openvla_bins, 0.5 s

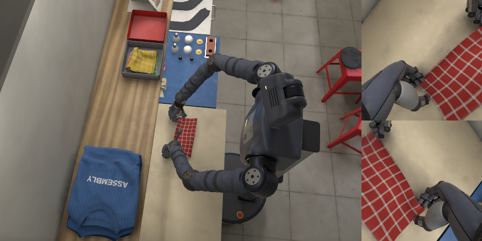R -5 -13 1921, 42 34 85, -88 37 29, 26, tips 15 26 125, 21 67 126, 4 67 126, -13 68 122, -28 70 109. L -38 194 1832, 41 43 81, 85 15 -51, 26, tips 15 -26 124, 21 -67 125, 4 -67 125, -12 -68 122, -28 -70 109. Base. Camera 1784, 1 -39 -92

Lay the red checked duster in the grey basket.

125 126 126 127 126 129 69 128 127 128 128 128 128 128 128 128 128 129 128 128 129 128 126 127 126 129 126 129 70 128 128 128 128 127 128 128 128 128 128 128 128 128 128 128 128 128 128
